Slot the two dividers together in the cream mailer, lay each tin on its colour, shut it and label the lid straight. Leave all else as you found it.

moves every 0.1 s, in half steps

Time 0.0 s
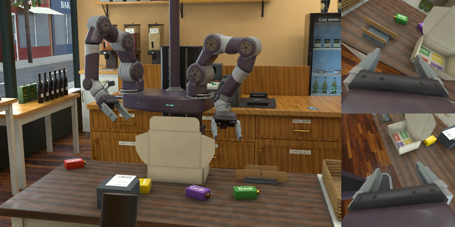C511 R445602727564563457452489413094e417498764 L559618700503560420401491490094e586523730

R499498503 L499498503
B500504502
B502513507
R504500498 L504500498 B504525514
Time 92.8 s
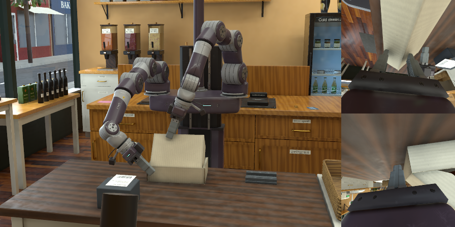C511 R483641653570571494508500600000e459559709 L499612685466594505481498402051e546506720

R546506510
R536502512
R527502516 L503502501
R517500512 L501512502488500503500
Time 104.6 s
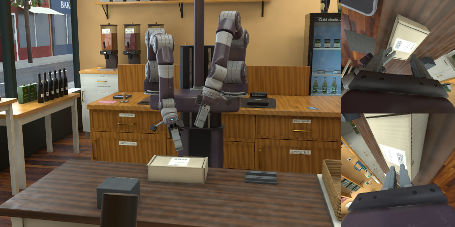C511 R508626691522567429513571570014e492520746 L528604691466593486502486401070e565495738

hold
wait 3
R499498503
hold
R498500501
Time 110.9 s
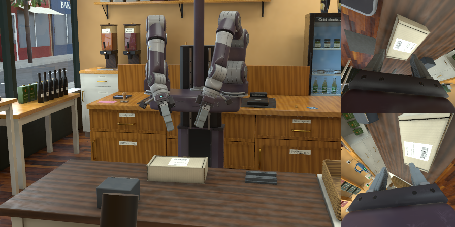C511 R498601680524572435514564575060e484499753 L528604691466593486502486401070e565495738

done
